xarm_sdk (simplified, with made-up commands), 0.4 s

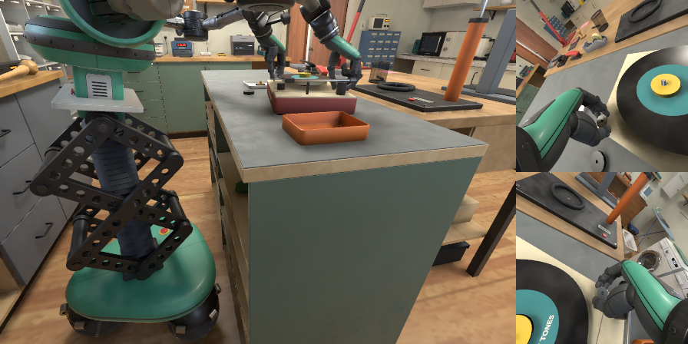R 618 -270 929, -1 0 -100, 87 -49 -1, 18, tips 17 31 124, 24 62 125, 6 66 125, -10 40 66, -21 39 59. L 537 -26 936, -1 1 -100, -92 -40 0, 16, tips 15 -30 124, 25 -59 125, 5 -63 125, -10 -43 55, -22 -42 50. Base. Camera 18 -861 1057, 42 78 -47, 88 -47 1
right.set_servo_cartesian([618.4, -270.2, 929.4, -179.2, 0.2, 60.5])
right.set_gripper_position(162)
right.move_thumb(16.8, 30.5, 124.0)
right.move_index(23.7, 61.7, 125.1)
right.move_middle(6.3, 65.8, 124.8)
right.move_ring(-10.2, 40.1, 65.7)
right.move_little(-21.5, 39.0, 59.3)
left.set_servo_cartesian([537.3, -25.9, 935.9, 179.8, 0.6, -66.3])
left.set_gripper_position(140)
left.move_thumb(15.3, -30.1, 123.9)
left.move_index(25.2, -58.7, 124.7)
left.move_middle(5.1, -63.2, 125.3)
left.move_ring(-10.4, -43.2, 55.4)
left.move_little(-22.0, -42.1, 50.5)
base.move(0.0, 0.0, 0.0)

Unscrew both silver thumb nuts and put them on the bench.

right.set_servo_cartesian([615.3, -273.7, 929.8, -179.3, -0.4, 107.7])
right.set_gripper_position(2)
right.move_thumb(16.8, 55.6, 114.4)
right.move_index(21.7, 48.7, 120.1)
right.move_middle(6.1, 51.5, 119.7)
right.move_ring(-10.2, 40.4, 61.5)
right.move_little(-20.2, 39.7, 55.2)
left.set_servo_cartesian([537.4, -26.8, 936.0, 179.8, 0.6, -66.3])
left.set_gripper_position(9)
left.move_thumb(18.2, -54.2, 115.5)
left.move_index(22.7, -49.0, 120.9)
left.move_middle(5.1, -48.7, 119.2)
left.move_ring(-10.6, -43.5, 55.3)
left.move_little(-21.6, -42.1, 50.4)
base.move(0.0, -0.1, 0.0)
